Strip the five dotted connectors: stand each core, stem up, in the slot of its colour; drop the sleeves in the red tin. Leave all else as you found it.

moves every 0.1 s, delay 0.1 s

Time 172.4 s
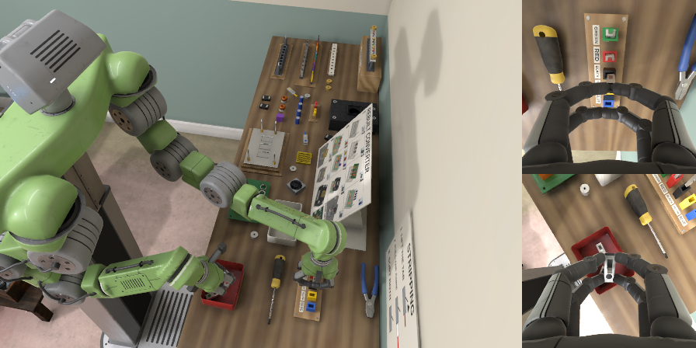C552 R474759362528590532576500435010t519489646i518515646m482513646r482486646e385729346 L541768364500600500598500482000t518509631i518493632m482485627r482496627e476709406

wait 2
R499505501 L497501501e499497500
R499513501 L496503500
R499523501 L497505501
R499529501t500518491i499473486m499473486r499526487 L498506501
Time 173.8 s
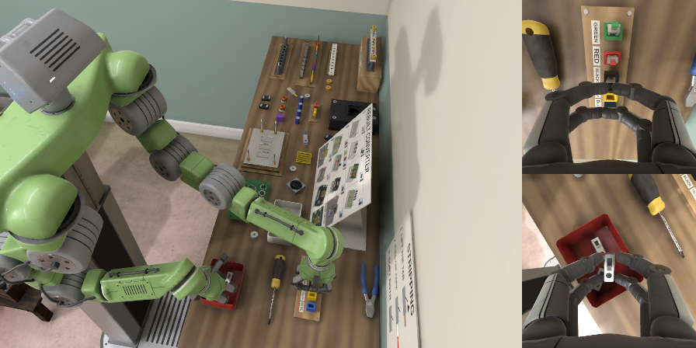C552 R474772362528590532576500435019t519484646i518519646m482516646r482482646e382734347 L540775364500600500598500482000t518509631i518493632m482485627r482496627e475712406

Rt500497500i500500501
Rt500498501m500502501r500500501
Rt500498501r500500501
hold
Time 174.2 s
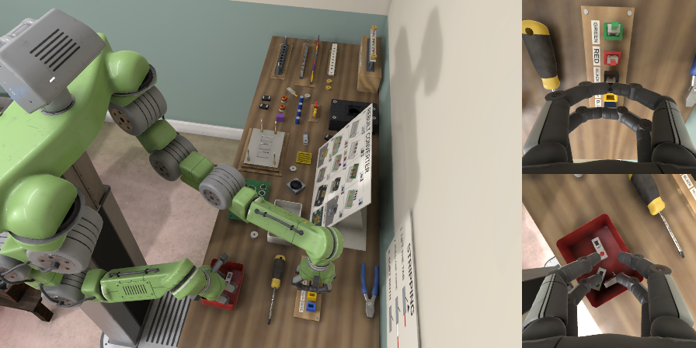C552 R474772362528590532576500435023t519481646i518520647m482520647r482480647e382734347 L540775364500600500598500482000t518509631i518493632m482485627r482496627e475712406

Lt500490493i500516489m500510495r500490493
Lt500498498i500504498m500503499r500497498
Lt500501500i500499500m500499500r500501500
Lt500502500
Rr500499500 Lt500502500i500498500m500498500r500502500
Lt500502500i500498500m500498500r500503500
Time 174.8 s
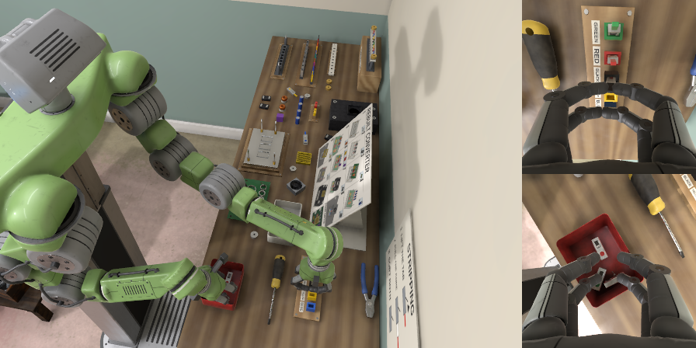C552 R474772362528590532576500435023t519480647i518520647m482520647r482481647e382734347 L540775364500600500598500482004t518512631i518491632m482484627r482498627e475712406

Lt500506500i500491499m500493501r500510501
Lt500511501i500486499m500487502r500522503
Lt500511500i500486499m500487504r500522503
Lt500507499i500491499m500491502r500517502
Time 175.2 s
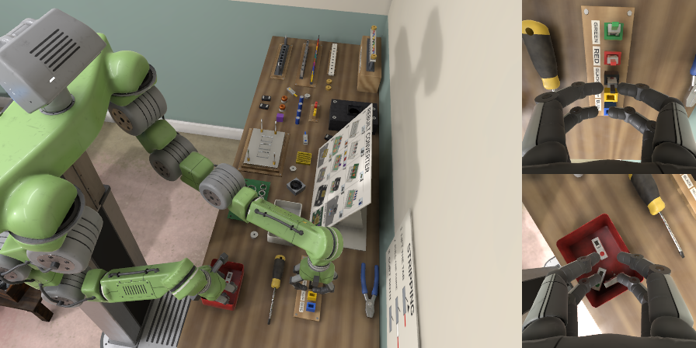C552 R474772362528590532576500435023t519480647i518520647m482520647r482480647e382734347 L540775364500600500598500482022t518520632i518482631m482475629r482511629e475712406

Lm500497501
Lm500501500
Lm500503500
Lm500504500
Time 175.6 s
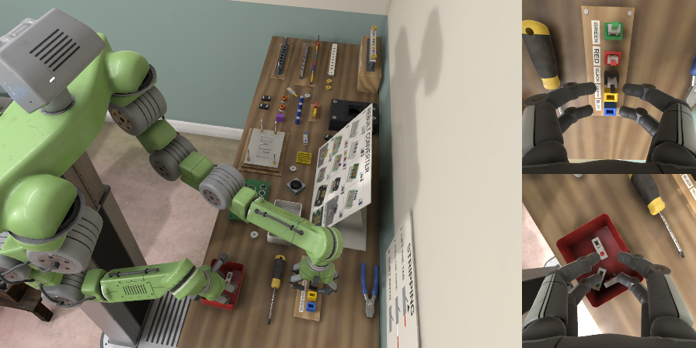C552 R474772362528590532576500435023t519480647i518520647m482520647r482480647e382734347 L540775364500600500598500482033t518525630i518476630m482470631r482523630e475712406

R499497501499499500500 Lm500505500
R499490501498496499500e505502499 Lm500504500
R500480502496490497500e511505498 Le501500500
R504467504492480495500e520502497
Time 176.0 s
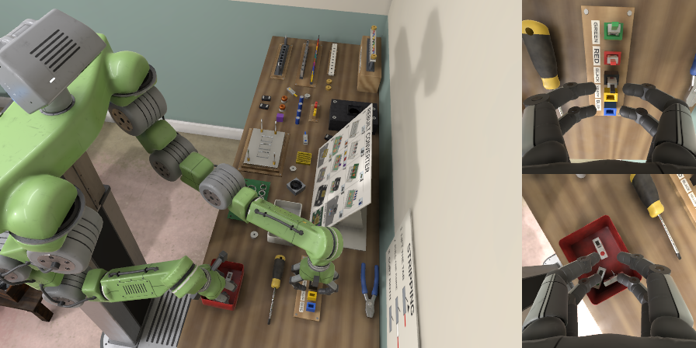C552 R474770362527591532579498439023t519480647i518520647m482520647r482480647e383734346 L540775364500600500598500482033t518525630i518476630m482475631r482523630e475712406

R509461508488470492500e530497495 L500497501
R516470513486464491500 L500490501
R523483518485460491500 L500480504499499499500
R528493522486459491500 L501466512496495499500
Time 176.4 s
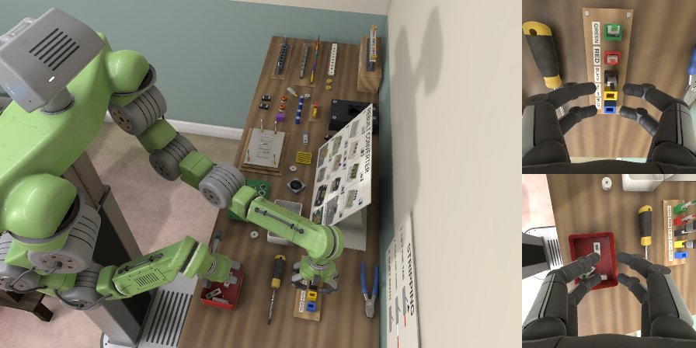C552 R479757366525593527596480480023t519480647i518520647m482520647r482480647e393734345 L540773364500600500598500482033t518525630i518476630m482476631r482523630e475710406

R529498523486459492500 L503458525491490498500
R528501523486459492500 L506461541485484497500
R528501523487459492500 L508468554481479498500
R527502522487458493500 L509473560478477499500
